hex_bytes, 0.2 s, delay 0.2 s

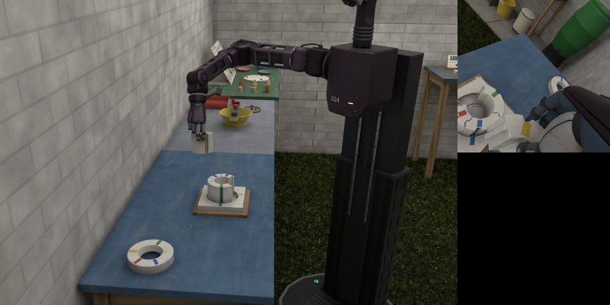R -95 557 1490, 0 99 16, 2 16 -99, 21, tips 13 27 105, 20 61 105, 2 60 104, -8 34 55, -18 33 50. Base. Camera 807, 0 39 92, 100 0 0

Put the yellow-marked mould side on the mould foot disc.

8B58B2869803791562ED9800800800800800800800800800800800800800800800800800800
